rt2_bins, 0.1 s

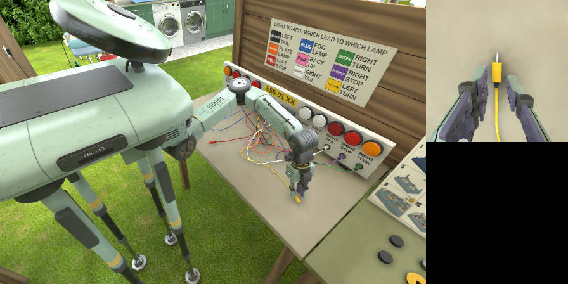R 539 -365 858, 2 -20 -98, -94 33 -8, 24. Base. Camera 6 -545 1559, 43 60 -68, 81 -59 -1

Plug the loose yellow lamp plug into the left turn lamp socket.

0 128 128 124 128 128 128 204 128 128 128
